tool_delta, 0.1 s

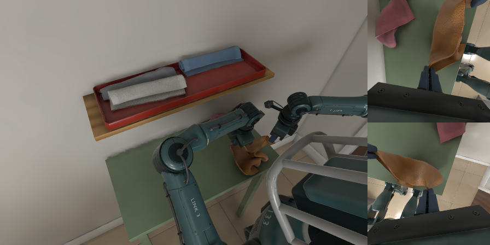R 351 695 528, -10 99 7, 59 0 81, 3. L 197 698 517, -2 98 20, 35 19 -92, 3. Base. Camera 836, -1 75 67, 100 1 0

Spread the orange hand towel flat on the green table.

R507490477501501485501 L481509473501500499501
